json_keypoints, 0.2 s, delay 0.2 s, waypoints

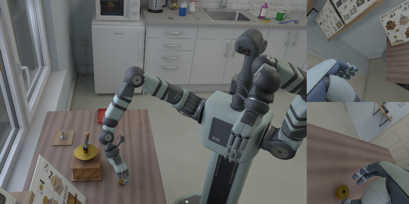R 410 -336 46, -2 -1 -100, 25 97 -1, 39, tips 12 13 104, 20 66 105, 5 65 105, -8 34 54. L 452 109 505, 0 0 -100, -100 0 0, 81, tips 13 10 103, 18 -89 104, 3 -89 105, -11 -90 102. Base. Camera 1088 230 1023, -71 -45 -54, -57 82 7
{"right": {"points": [412.1, -334.6, 165.9, 402.9, -364.3, 46.2, 417.4, -306.9, 45.5], "thumb": [12.5, 13.4, 104.1], "index": [20.4, 65.6, 105.5], "middle": [4.9, 64.8, 105.0], "ring": [-8.1, 33.8, 53.8]}, "left": {"points": [451.7, 108.9, 625.1, 401.2, 109.1, 505.1, 501.8, 109.1, 505.0], "thumb": [12.6, 10.3, 103.3], "index": [17.7, -89.0, 104.3], "middle": [3.4, -89.5, 105.3], "ring": [-10.5, -90.1, 102.1]}, "base": [0.0, 0.0, 0.000]}

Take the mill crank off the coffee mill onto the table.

{"right": {"points": [411.9, -335.0, 191.9, 402.9, -364.5, 72.1, 417.4, -306.7, 71.6], "thumb": [12.6, 12.7, 104.1], "index": [20.4, 65.7, 105.4], "middle": [4.9, 65.7, 105.0], "ring": [-8.0, 33.9, 54.1]}, "left": {"points": [451.5, 109.0, 624.3, 401.2, 109.1, 504.3, 501.8, 109.1, 504.3]}, "base": [-0.1, 0.1, 0.000]}
